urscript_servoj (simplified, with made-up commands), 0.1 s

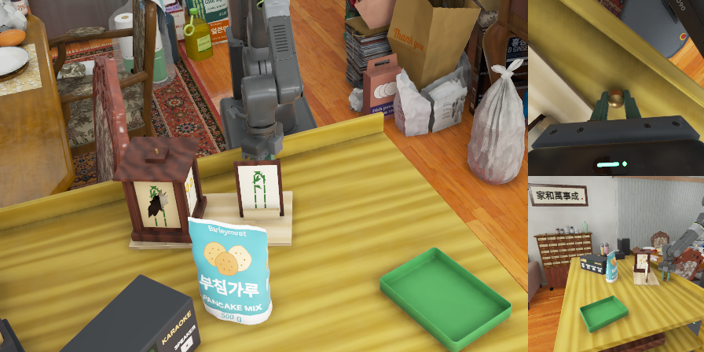R joints 0 24 114 1 43 -49, 382 -52 892, -1 0 -100, -75 66 1, 25. Torso joints 414. Camera 1731 -189 1906, -80 8 -60, 15 99 -8
servoj([-0.0064, 0.4171, 1.9869, 0.0165, 0.7521, -0.8519])
rq_move(196)
set_torso([0.414])

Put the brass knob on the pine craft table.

servoj([-0.0063, 0.4345, 1.9950, 0.0167, 0.7266, -0.8543])
rq_move(204)
